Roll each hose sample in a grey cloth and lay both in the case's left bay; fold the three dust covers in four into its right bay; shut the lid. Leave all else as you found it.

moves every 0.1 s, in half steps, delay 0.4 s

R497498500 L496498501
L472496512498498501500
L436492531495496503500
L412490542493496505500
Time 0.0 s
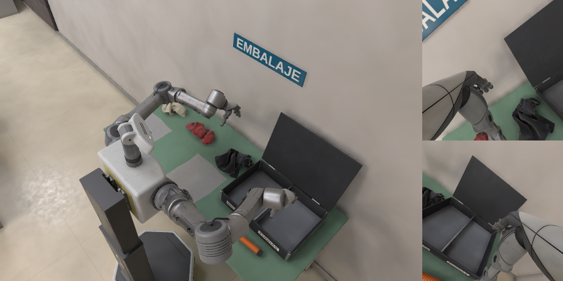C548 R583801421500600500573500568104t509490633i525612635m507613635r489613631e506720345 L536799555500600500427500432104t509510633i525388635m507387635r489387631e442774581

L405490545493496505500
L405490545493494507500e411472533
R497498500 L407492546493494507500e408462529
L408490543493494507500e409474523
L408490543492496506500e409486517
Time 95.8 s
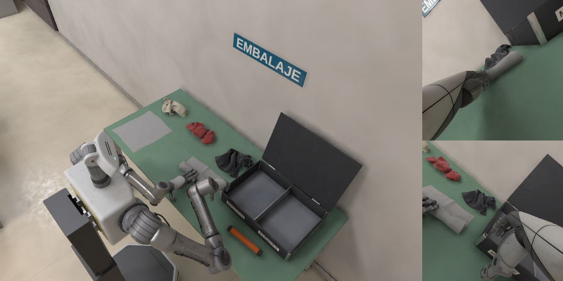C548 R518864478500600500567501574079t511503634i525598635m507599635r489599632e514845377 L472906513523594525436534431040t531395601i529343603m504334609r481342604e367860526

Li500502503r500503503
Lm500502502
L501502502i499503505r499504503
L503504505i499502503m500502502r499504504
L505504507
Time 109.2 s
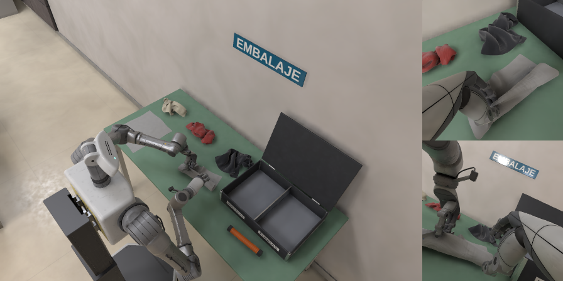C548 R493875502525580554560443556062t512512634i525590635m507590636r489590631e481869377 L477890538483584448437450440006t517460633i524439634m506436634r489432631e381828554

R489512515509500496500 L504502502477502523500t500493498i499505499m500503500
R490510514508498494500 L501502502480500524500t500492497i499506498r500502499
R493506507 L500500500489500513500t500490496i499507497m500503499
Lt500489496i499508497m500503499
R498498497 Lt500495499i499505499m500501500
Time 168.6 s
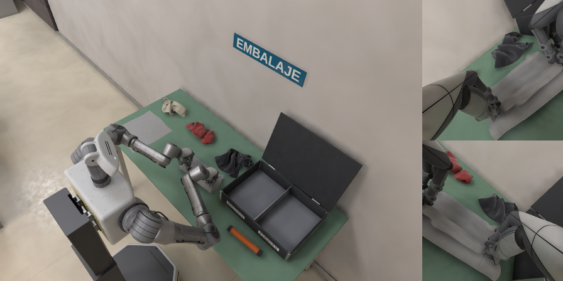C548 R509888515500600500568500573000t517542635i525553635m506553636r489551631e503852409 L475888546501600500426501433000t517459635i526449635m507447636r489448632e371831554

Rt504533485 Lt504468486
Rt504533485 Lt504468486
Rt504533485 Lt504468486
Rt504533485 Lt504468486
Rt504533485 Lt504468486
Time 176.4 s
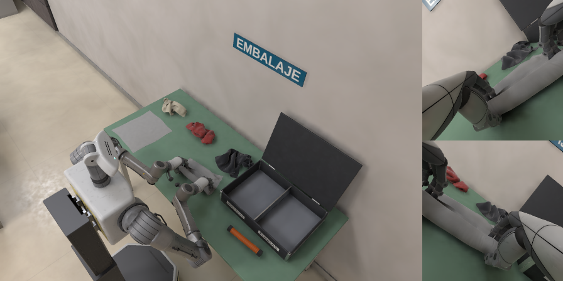C548 R501895507522595523566468568032t515528634i525575636m507577636r488569632e495861393 L466894540523595523435532431033t514475634i525426636m507426636r489433632e358843545

R506496505473500524500t502522494e522474545 L503498505474500526500t502477494e538462527
R506496505473500524500t502522494e523472547 L506498505474500526500t502477494
R506496505476500525500t502522494 L506498505474500526500t502477494
R506496505476500525500t502522494 L505496507474500526500t502477494
R506496505475500523500t502522494 L503496505474502526500t502477494
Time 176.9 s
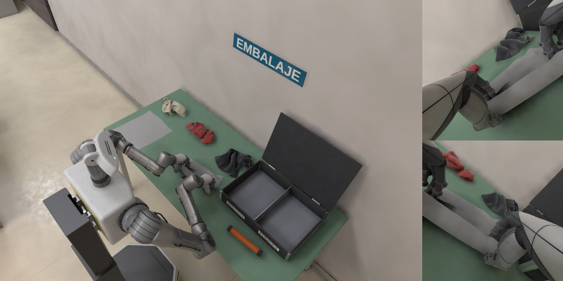C548 R502894508500600500569500572031t515528634i525575636m507577636r488569631e500855404 L468894541501600500431501427032t514475634i525426636m507426636r489433632e366835552

R506496505476500522500t502522494 L505498504474502526500t502477494
R506496505477500523500t502522494 L506498505476500525500t502477494r500501500
R508498504476500525500t502522494 L506498505476500525500t502477494
R506498505478500521500t502522494 L505498504477500523500t502477494
R504498502486500512500t502522494 L503498500485500513500t502477494
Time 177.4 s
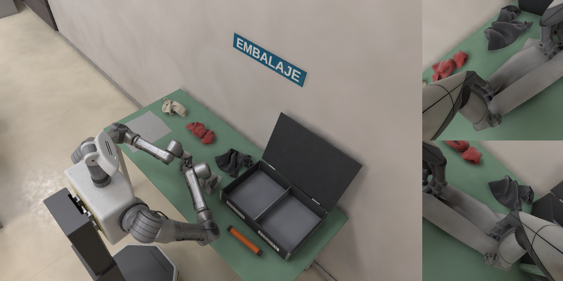C548 R503894509477594476565534568031t515528634i524575636m507577636r488568631e503849416 L468894542477594476435467432032t514475634i525427636m507427636r489433632e377827556

Rt502522494 L499498498493502505500t502477494
Rt502522494 Lt502477494
Rt502522494 Lt502477494
Rt502522494 L500498497t502477494
Rt502522494 Lt502477494
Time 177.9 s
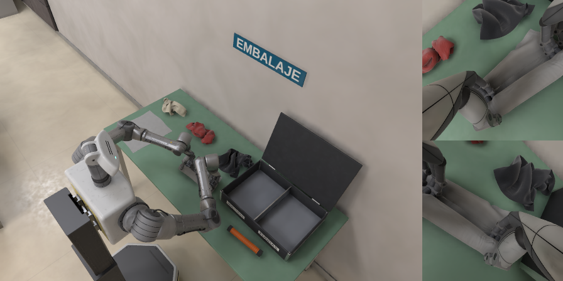C548 R504893510461582459557557559031t515528634i524574635m507577636r488568631e504844426 L469894543462583459443444440032t514475634i525427635m507427636r489434632e385824556

Rt502520494i499488497 Lt502478495i499513497r500499500
R499494498503500498500t501511497i500494498m500496498r500505501 L499496498502500499500t501487497i500505499m500501499r500494500
Rt499498499i500504499m500503499r500512500 L499494498t500500499i500495500m500494500r500489500
R498494497503498498500t499491500i500508500m500506500r500512500 L498492497502502499500t499506500i500491500m500491500r500489500
R498494497507498495500t499496500i500501500m500499500r500504500 L499492496507502495500t500501500i500499500m499499500r500494500
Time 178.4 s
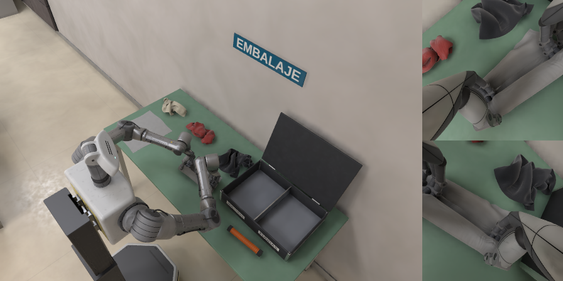C548 R504893509461583459557556559031t515528634i524574636m507577636r488568631e504844426 L469893543461583459443444440032t514475634i524427635m507427636r489434632e385824556

R499494496515500487500t499494500i500503500m500501500r500503500 L498494497515500487500t499503501i500498500m500498500r500495500
R498496494522500479500t499495500i500504500m500503500r500505500 L495496496521500481500t499504500i500496500m500497500r500494500
R494498492524500475500t499492500i500508500m500508500r500508500 L494498495525500477500t499508500i500491500m500492500r500491500
R493500493524500475500e499520457 L494500492526500474500m500493500r500493500
R494502492527500476500 L494502492526500474500e465520493
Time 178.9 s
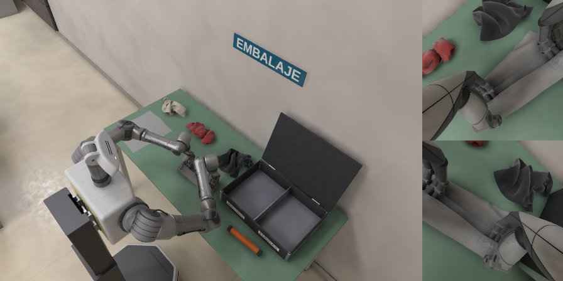C548 R504892510465586463559551562041t514523634i525579635m507579635r488579632e504845422 L469892543464586463441449438040t514477634i525422636m506421636r489423632e382824556

R494504492527500476500 L495504493526500474500e469522490
R494506492527502476500 L494506492526500474500
R493506493527502476500 L493506490526500474500
R494506492526500474500 L491506491526500474500
R494504492524500475500 L493504493524500475500
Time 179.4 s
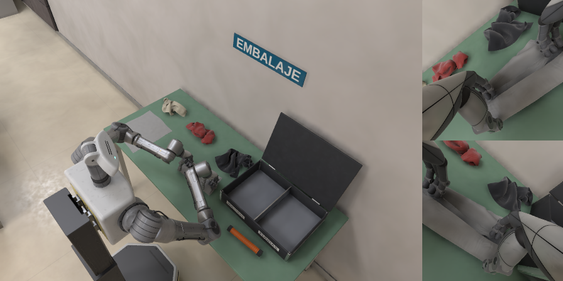C548 R504893509486598486567520571055t513515634i525586635m507586635r488587632e503852409 L469893543485598486432480429055t513485634i525414636m507414636r489413632e372829555

R495504493522500479500 L494504495522500479500
R497504495517500483500 L497504495518500485500
R499502496510500490500 L498504497510500490500
Le501500502
R499500498e507496503 L499500498
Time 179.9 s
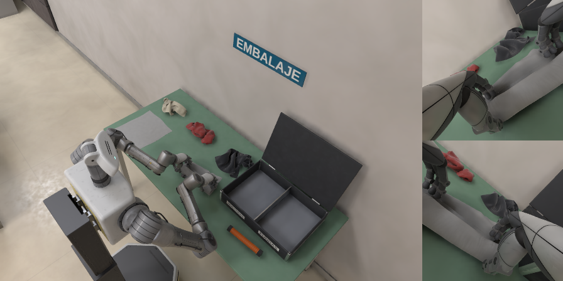C548 R503894509509599510568487572056t513515634i525587635m507586635r488587632e498858398 L468894542509599509431513428055t513485634i525413636m507413636r489413632e363838549

hold
hold
R497498495502500499500t501504500i500497500m500497500r500497500 L497498495502500499500t501496500i500503500m500503500r500503500
R494498492502500496500t501506500i500495500m500495500r500495500 L494498492503500498500t501494500i500505500m500506500r500505500
R494500492502502496500m500495500r500495500 L493498490504500495500t501494500i500505500r500505500
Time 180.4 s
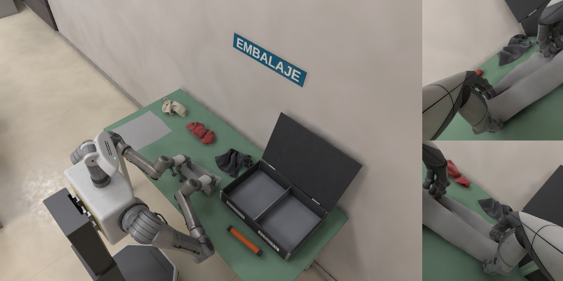C548 R503894509515598516567478571056t513515634i525587635m507586635r488587632e497859396 L468894542515598516432521430055t513485634i525413636m507413636r489413632e362839548

R494500492504502495500t501505500i500495500m500494500r500494500 L493498493504500495500t501494500i500506500m500506500r500506500
R494500495507500493500t501507500i500493500m500493500r500493500 L494500495507498493500t501493500i500508500m500507500r500508500
R497500495509500491500t501509500i500490500m500490500r500490500 L498500497510500490500t501491500i500510500m500509500r500510500
R499500496509500491500t501509500i500490500m500495500r500494500 L498500497510500490500t501491500i500506500m500506500r500506500
R498500497509500491500t500503500i500496500m500494499r500494500 L498500497509500491500t501496500i500507500m500507499r500505500
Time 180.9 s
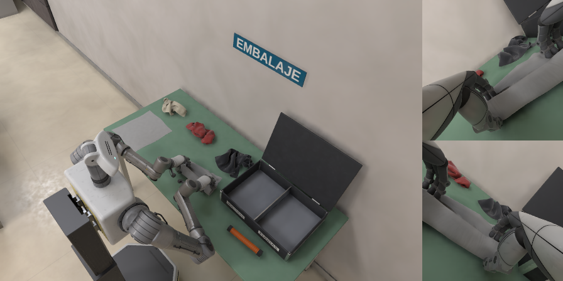C548 R502894508517597518567475570046t514520634i525582635m507582635r488582632e496860395 L467894541517597518433525430045t514480634i525418636m507419636r489418632e360841547

R499500498507500495500t500501500i500499500m500497499r500496500 L498502497t501494498i499506498m500505498r500505500
Rt501510498i499494498m500494498r500495500 L499502498502500499500t501485496i499511497m500508497r500506500
Rt502519496i499490498m499493498 Lt502476494i498515496m500510497
Rt502524494i499487497m499491498 L499502498t503475493i499515496
Rt502523494 Lt502475493
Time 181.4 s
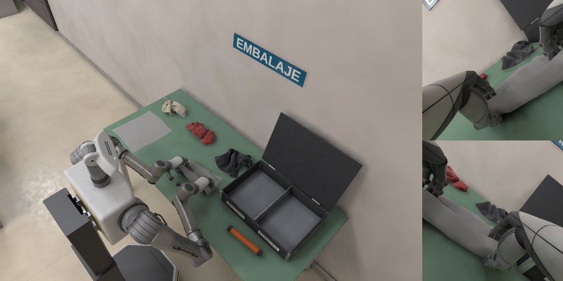C548 R502894507525594525565465568034t514524635i525574636m507575636r488571632e494862392 L467894540524594525436535432035t514476635i525425636m507424637r489428632e358843545

Rt502523494i499487496m500491497 Lt502475494
R499500498t502524494i499486496m500490497r500499500 Lt502476494
Rt502524494 Lt502476494m499510497
R499500498498500501500t502524493 L499504498500500503500t502476494
R504498502490498510500t502524493 L501504502489500513500t502476494
R506496505479498519500t502524493 L506504505478502521500t502476494e523472523
R507496507475500523500t502524494 L507504507474502526500t502476494e531466530
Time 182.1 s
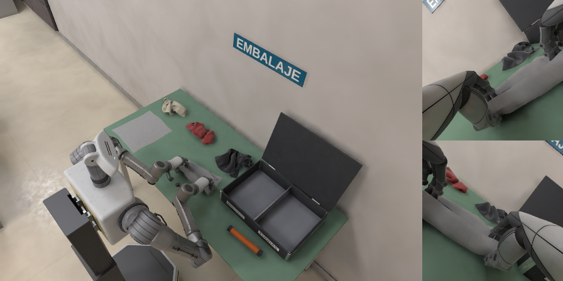C548 R502894507524594525565465567033t514525634i525573636m507575636r488567632e494862392 L467894540525593526436536432033t514475634i526426636m507425636r489434632e358844545

R507496507474500526500t502524494 L506504508472500527500t502476493e534466527
R507496507472498527500t502524494 L505504507471500528500t502476493
R507496507473498524500t502524494 L503504505472500530500t502476493
R506496505473500524500t502524494r500499500e522470548 L503504505474500528500t502476493
R506496505474500526500t502524494 L505504507472500527500t502476493
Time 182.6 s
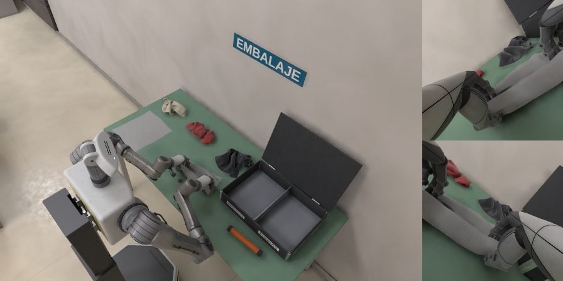C548 R503894508511599511569485571033t514525634i525573636m507575636r488567632e498858399 L468894541511599512432516429033t514475634i526426636m507425636r489434632e363837550

R507496507474500526500t502524493 L505504507472500527500t502476493
R507496507474500526500t502524493 L505502507472502527500t502476494
R507496507473500524500t502524493 L503502505472502527500t502476494
R507496507475498523500t502524493 L503502505472500527500t502475493
R507498507476498525500t502524493 L505502507474500528500t502475493
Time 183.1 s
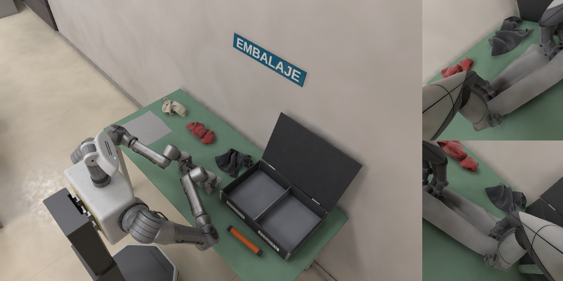C548 R504894509486598486568520571033t514525634i525574636m507575636r488566632e503851412 L469893543487598486432481429032t514475634i526427636m507426636r489434632e373829555

R506498505477500523500t502524494 L506500505474500526500t502475493
R504498502486500515500t502524494 L503500500484500516500t502475494e536484499
R502498499495500503500t502524494 Lt502475494
Rt502524493 Lt502475494
Rt502524493 Lt502475494
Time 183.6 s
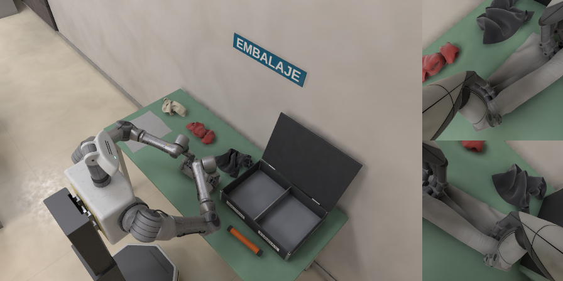C548 R505893510464585462559553562033t514526634i526574636m507575636r488566632e504843426 L470894544464585463441448438032t514476634i526427635m507427635r489434632e385823556

Rt502524493 Lt502475493
Rt502524493i498485496 L499498498t502476494i498513497m500507498
Rt502524493 L499496498500500497500t501484496i498507498m500502499r500495500
R499498498t502524493 L498494497502500496500t500497499i499497500m500495500r500488500
Rt502524493 L498492497502502496500t499504500i500492500m500492500r500485500
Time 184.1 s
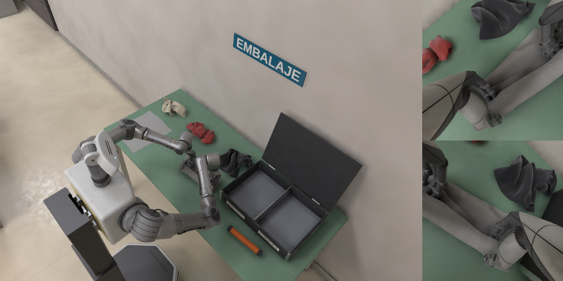C548 R505893511461582458557557559033t514525634i526573636m507575636r488566632e504842427 L470893544460582459444443440032t514476635i526427635m507427635r489434632e387822556

Rt502524494 L498492497505502494500t500499500i500499500m500499500r500495500
Rt502524493 L498494497512500486500t499503500i500497500m500498500r500497500
Rt502524493 L497496495521500481500t499505500i500496500m500497500r500496499
Rt502524493m500489497 L494498495524500475500t499509500i500492500m500492500r500492500
Rt502524493 L494498492526500474500t499507500
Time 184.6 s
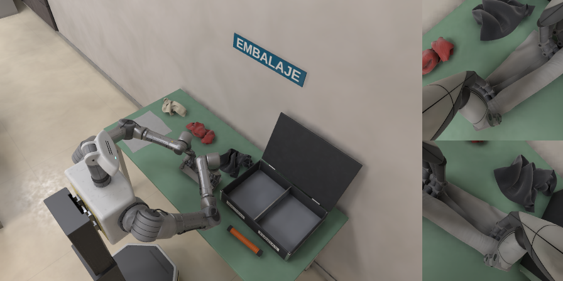C548 R505893511461582458557557559033t514525634i525573636m507575636r488566632e504842427 L470893544462584461442445440038t514476634i525422636m507421636r489421632e385822557

Rt502524493 L494500492526500474500
Rt502524493 L494502492526500474500r500499500
Rt502524493 L494502492526500474500
Rt502524493 L491502491526500474500
Rt502524493 L491502491526500474500e470530482
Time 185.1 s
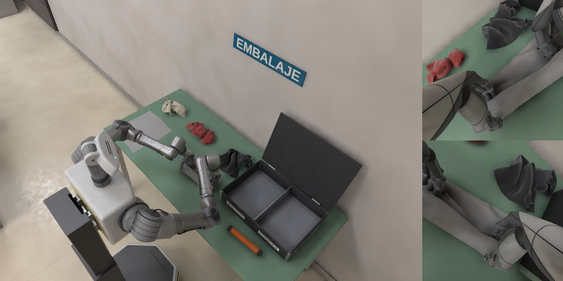C548 R505893511461582458557557559033t514525634i525573636m507574636r488566632e504842427 L470892544480596480433472431052t513483634i525415636m507415636r489414632e374827556

Rt502524493 L494502492524500475500e475528481
Rt502524493 L495504493524498478500e479528481
Rt502524493 L497504495519498482500
Rt502524493 L498502497510500490500
Rt502524493
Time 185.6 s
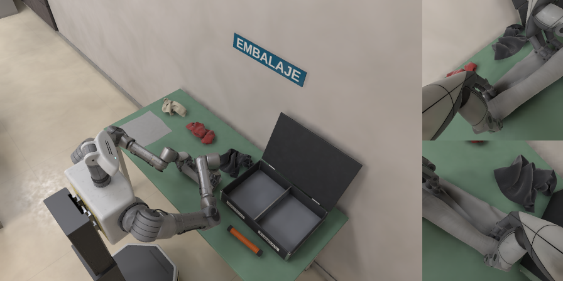C548 R505893511461582458557557559033t514525634i525573636m507574636r488566632e504842428 L469893543504600504431506428053t513484634i525414636m507414636r489414632e365835551

Rt502524493
Rt502524493
Rt502524493 L499498498502500499500t500497500i500503500m500503500r500503500
Rt502524493 L498498497505500497500t501495500i500505500m500506500r500505500
Rt502524493 L497500495509500491500t501495500i500505500r500505500
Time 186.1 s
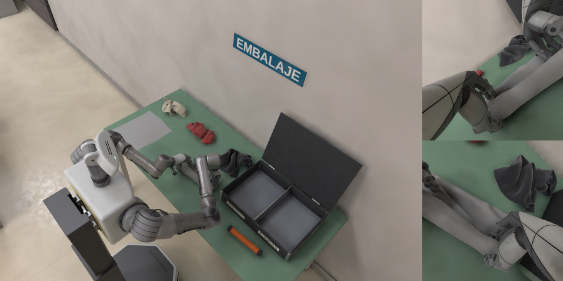C548 R505893511461582458557557559032t514525634i525573636m507574636r488566632e504842428 L469894543515598515432521429053t513484634i525414636m507414636r489414632e362838549

Rt502524493 L499500496510500490500m500501499r500506500
Rt502524493 L499500496510500490500t500501500m500501500r500502500
Rt502524493 L498500497510500490500t500497500i500504500m500504500r500503500
Rt502524493 L497500495510500490500t501494500i500506500m500508500r500505500
Rt502524493 L498500494510500490500t502490500i500506500m500510500r500506500
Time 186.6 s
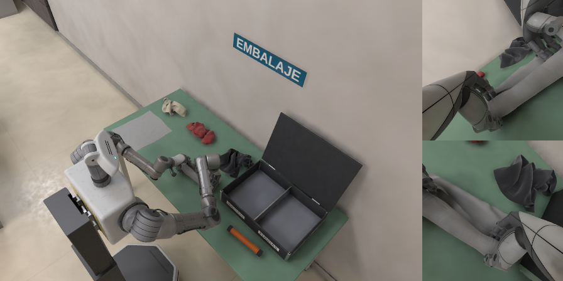C548 R505893511461582458557557559033t514525634i525573636m507574637r488566632e504842428 L469894543520596520434528431045t514480634i525419636m507419635r489419632e360840547

Rt502524493 L499500496509500491500t502490500i500506500m500505500r500506500
Rt502524493 Lt501495500i500506500m500504500r500505500
Rt502524493 Lt501493499i500505499r500506500
Rt502524493 L499498498t502484496i499511497m500507498r500506500
Rt502524493 Lt503475493i498515496m499509497r500505500
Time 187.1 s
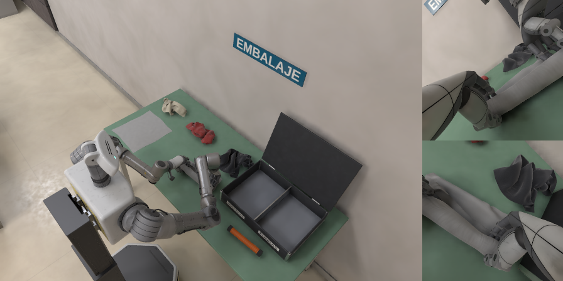C548 R505893511461582458557557559032t514525634i525573636m507575637r488566632e504842428 L469894542528592529437540434034t514476635i525425636m507426636r489427632e358844544

Rt502524493 Lt503474493i498515496m499509497
Rt502524493 Lt502475493
Rt502524494m499489496 Lt502475493
Rt502524494 Lt502475493
Rt502523494i498486496m499490496 Lt502475494
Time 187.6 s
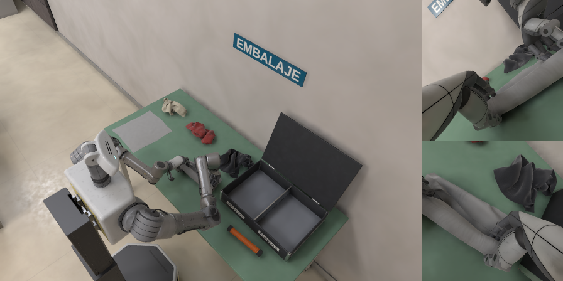C548 R505893511461582458557557559032t514526634i525574636m507575637r488566632e504842428 L469894543528591529437540434032t514475634i525426636m506427636r489434632e358844544

R499494496503500498500t501514497i499493498m499495498r500506500 Lt502475494
R498492494t500501499i500503499m500503498r500512500 Lt502475493
R498492494503500498500t499494500i500508500m500508499r500515500 Lt503475493m500510497
R499494496507500495500t500500501i500501500m500500499r500505500 L500498500498500504500t502475493r500501500
R500494497515500490500t499497500i500502500m500501500r500503500 L505496504488500514500t502475493
R502494499520500483500t499496500i500503500m500502500r500504500 L509494506477498523500t502475493e531470527
R502498499522500479500t499492500i500508500m500508500r500509500 L509492506472498527500t502475493e538462532
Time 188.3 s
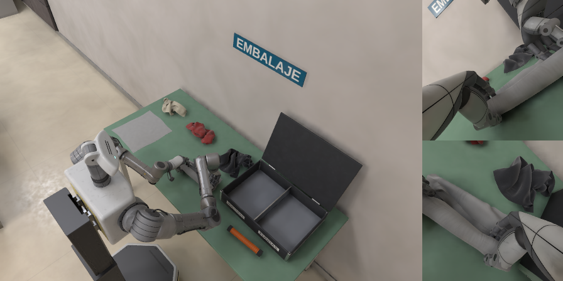C548 R505892510462583459557556560034t515526634i525576635m507576636r488574632e504843426 L469894542528591529437540434032t514475635i525426636m506427636r489435632e358844544

R499500498521500478500t499492500i500508500m500508500r500508500 L509492506472500527500t502476493
R498500497522500479500 L509494509472500527500t502476494
R499500498522500479500e500514466 L509494509472500527500t502476494
R499500498522500479500 L509494509472500527500t502476494
R500500497521500481500 L509496509472500527500t502476494
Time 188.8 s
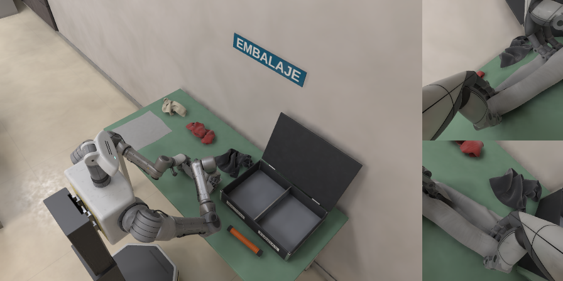C548 R506892511474593473564537567049t513519634i525583636m507583635r488584632e504848418 L470894544512599512432517428032t514474634i525426636m507426636r489435632e365837550

R499502496521500481500 L509496506472500527500t502477494
R498502497522500479500 L509496506472500527500t502477494
R499502498522500479500 L507496507472500527500t502478494
R499504498522500479500 L507498507472500527500t502478494
R500504497522500479500 L507500507472500527500t502478494i499514496m500509497e558474498
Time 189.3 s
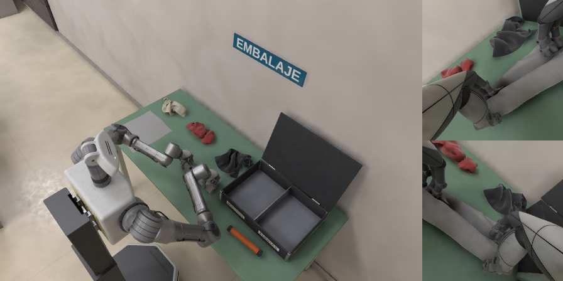C548 R507892512493600493569509572056t513515634i525587636m507587635r488587632e503852408 L471893545486598486432481429031t514474635i525426636m507426636r489436632e375828555

R500502497519500482500 L506500505476500522500t502478494e554478496
R499502498510500490500 L504500502486500512500t502478494
R499502498 Lt502479494
Lt502479494
Lt502478494
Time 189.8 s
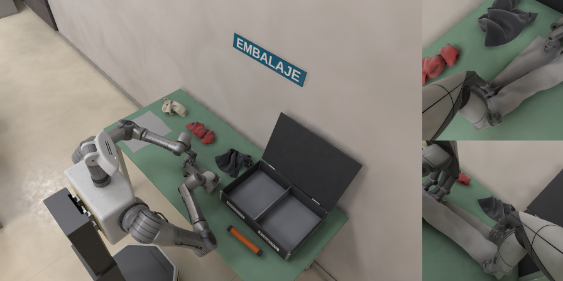C548 R507893513513598514568481571056t513514634i525587636m507587635r488587632e498857400 L473893547463585461442447439031t514474635i525427636m507427636r489436632e389821556

Rt500501500 L499498498t502478494
Rt501503500i500499500m500499500r500499500 Lt502477494i498514496
R498498497503502498500t501506500i500496500m500496500r500495500 Lt502477494
R493498493505504494500i500495500m500495500 Lt502477494
R491498491507504493500t501505500i500495500m500495500r500495500 Lt502477494
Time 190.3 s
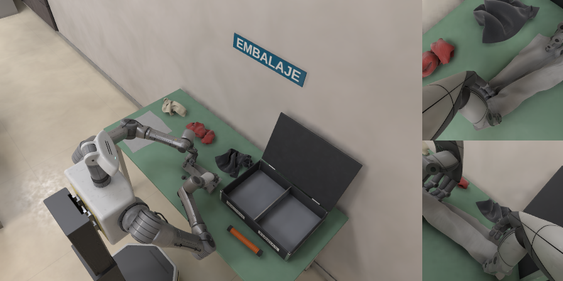C548 R507893513515597517567477571056t513514634i525587636m507587635r488587632e498858399 L473893547460582458444443441031t514474634i525427636m507427636r489436632e390820556

R491498491509504491500t500502500i500499500m500499500r500495500 Lt502477494
R494500492509504491500t500508499i499495500m500498500r500495500 Lt502477494
R497500495510502490500t500501500i500497500m500498500r500498500 Lt502477494
R498500497510500490500t501504500i500494500m500494500r500496500e497504492 Lt502477494
R497500495510500490500t501505500i500494500m500492500r500494500 Lt502477494
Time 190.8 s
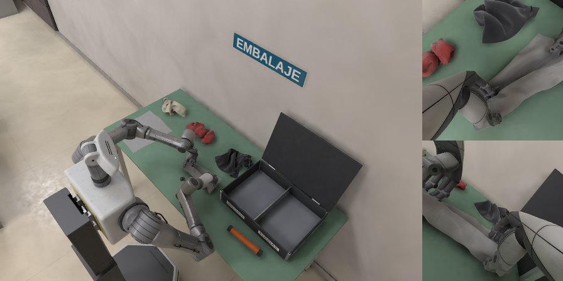C548 R506893512521596521568471567046t514520634i525582636m507582635r488581632e495860397 L473893547461582458444443441031t515474634i525427636m507427636r489436632e390820556

R498500497507500493500m500495500 Lt502477494
Ri500494500m500495500r500495500 Lt502477494
Rt501505500m500495500 Lt502477494
Lt502477494
Rt501509498i499494498m500497498r500496500 Lt502477494
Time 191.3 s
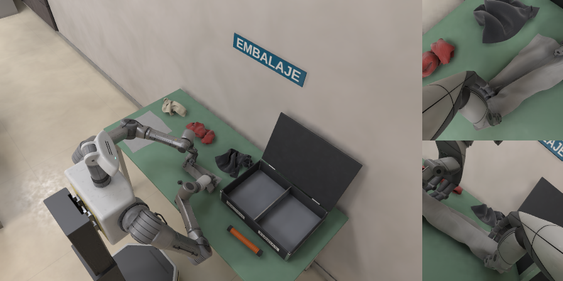C548 R506894511529591529566459564034t514525634i525574636m507575636r488573632e493862394 L473893547461582458444443440031t515474634i524427636m507427636r489436632e390820556

Rt502519496i499489497m500494498r500495500 Lt502477494
Rt503526493i498485496m500492497 Lt502477494
Rt503526493 Lt502477494
Rt503526493 Lt502477494m500509497
Rt503526493 Lt502478494
Rt503526493 L498496497502502499500t501485496i500508497m500504498r500495500
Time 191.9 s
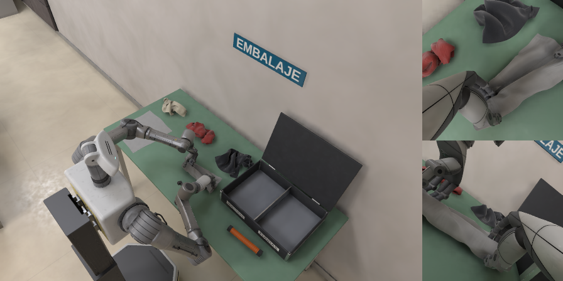C548 R506894511529591529565459564033t514524635i525572636m507574636r488567632e493862394 L473893547461582458444443440031t515474634i524427636m507427636r489436632e390820556

Rt503526493 L498496497503504498500t500498499i500497499m500495499r500486500
Rt503526493 L498494497502506496500t499508500i500490500m500489500
R500498500498500501500t503526493 L498494497504506495500t500500501i500501500m500500499r500494500
R504496502488500511500t503526493 L499494498511504487500t499503500i500499500m500499500r500497500
R507494507478500521500t503526493 L500496500517500483500t500503500i500498500m500498500r500495500
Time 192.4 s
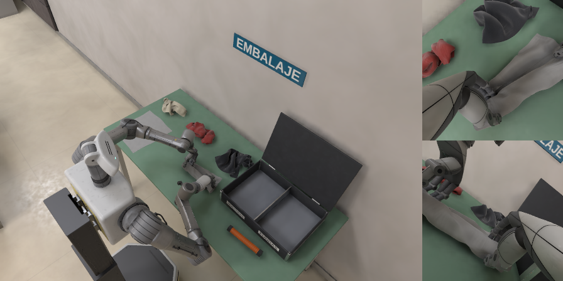C548 R506894511529591529565459564033t514524635i525572636m507574636r488566632e493862394 L473893547460583460443444440032t515473634i525425636m507425636r489431632e389820556

R509494509472500527500t503526493e527474545 L500498500519500479500t499508500i500492500m500492500r500491500
R509494509472500530500t503526493e529472548 L500498500521500478500t498510500i500490500m500490500r500489499
R509496509474500528500t503525493e525472549 L500500497521500478500
R509496509472500527500t503525493 L500500497519500479500
R510496507472500527500t503525493 L500500500519500479500r500499500
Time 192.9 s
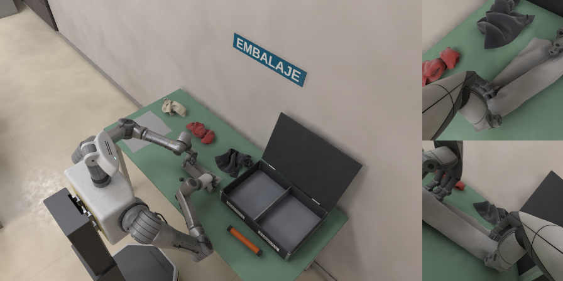C548 R507893512516597516569478568032t514525635i525572636m507574636r488566632e497859400 L474892548470591471435459436045t514479634i525419636m507418636r489418632e383822557

R511496509472500527500t503525493 L500502500521500478500i500499500
R511496509472500527500t502525493 L499502498521500478500
R509496509475502527500t502525493 L499502498522500479500
R509498509475502527500t502525493m499491497 L500502497522500479500
R510498507474500526500t502525493 L500502497519500479500e480526485
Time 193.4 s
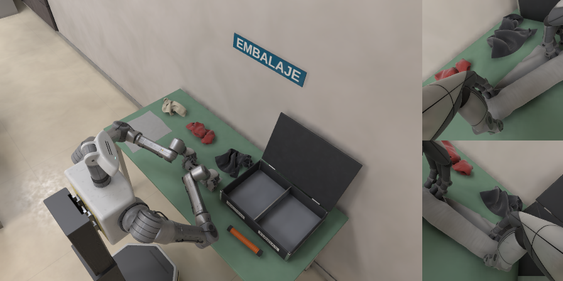C548 R509893514490599489570515569032t514525634i524572636m507574636r488566632e502851413 L475892549490599490429486431059t512487634i525412636m507412635r489411631e375828555

R510498507474500526500t502525493 L499504498519500479500
R507500507476500525500t502525493 L499504498519500479500
R505498504484500516500t502525493 L499502498512500486500
Rt502525493
Rt502525493
